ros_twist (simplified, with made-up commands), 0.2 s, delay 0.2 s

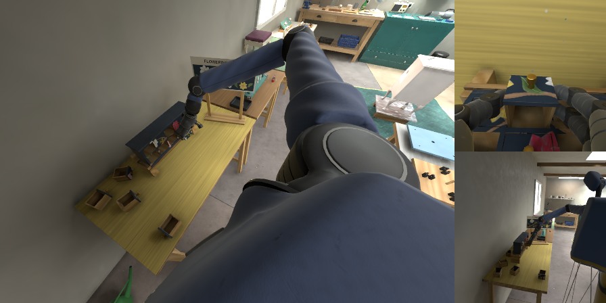R 785 -352 158, 38 14 -91, -28 96 3, 65, tips 0 -44 177, 15 43 178, -15 43 178. Base. Camera 110 -61 862, 43 -42 -80, -70 -71 0

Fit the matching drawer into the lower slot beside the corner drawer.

twist: {linear: {x: 0.008, y: 0.002, z: 0.001}, angular: {x: 0.00, y: 0.00, z: 0.00}}
gripper: {position: 0.050}
thumb: {thumb_x: 0.000, thumb_y: 0.000, thumb_z: 0.000}
index: {index_x: 0.000, index_y: 0.000, index_z: 0.000}
middle: {middle_x: 0.000, middle_y: 0.000, middle_z: 0.000}
cmd_vel: {linear: {x: 0.000, y: 0.000}, angular: {z: 0.00}}
